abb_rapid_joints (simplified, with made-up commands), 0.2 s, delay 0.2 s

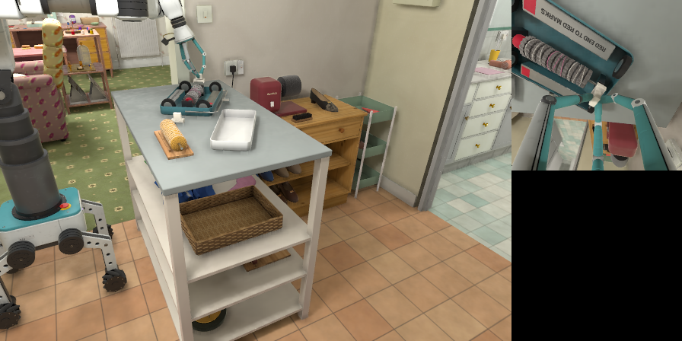R joints 93 15 -97 85 71 -87 14, 717 -15 871, 27 -17 -95, 53 85 0, 7, tips 0 -14 198, 4 6 197, -4 6 196. Torso joints 298. Base. Camera 220 -1461 1245, 42 77 -49, 88 -47 2
MoveAbsJ [93.2,14.5,-96.7,84.7,71.1,-87.1,13.9], v10, fine, tool0;
g_MoveTo 6.6;
Set_thumb [0.0,-13.7,198.0];
Set_index [4.4,6.4,196.9];
Set_middle [-4.3,6.3,196.4];
Set_torso [297.8];
Set_base [0.0,0.0,0.0];

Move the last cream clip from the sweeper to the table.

MoveAbsJ [94.8,14.7,-95.5,85.1,72.6,-88.7,13.3], v40, fine, tool0;
g_MoveTo 35.6;
Set_thumb [0.0,17.6,184.9];
Set_index [-19.5,-19.8,179.8];
Set_middle [17.7,-18.9,180.4];
Set_torso [298.8];
Set_base [0.0,-0.1,0.0];
